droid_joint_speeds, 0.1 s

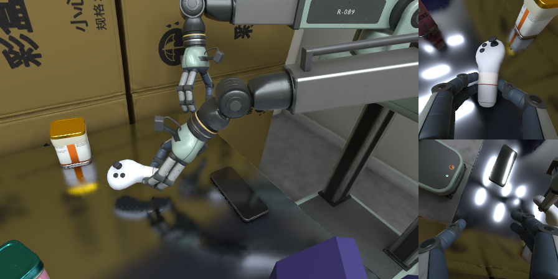R joints 25 87 137 25 -93 -53, 575 -298 124, 8 43 -90, 87 42 27, 79, tips 0 -49 146, 12 48 147, -12 48 147. L joints -25 79 223 -1 -40 93, 757 -165 59, 56 -26 -78, -40 -92 2, 28, tips 0 22 145, 12 -23 147, -12 -22 146. Torso joints 616. Camera 885 238 466, -44 -67 -59, -86 50 8

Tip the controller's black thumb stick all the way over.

[0.00, 0.00, 0.000, 0.00, 0.00, 0.00, 0.37, 0.000, 0.000, 0.000, 0.000, 0.000, 0.000, 0.000, 0.000, 0.000, 0.11, -0.02, 0.074, 0.03, 0.04, -0.01, 0.89, 0.000, 0.000, 0.000, 0.000, 0.000, 0.000, 0.000, 0.000, 0.000, 0.000]
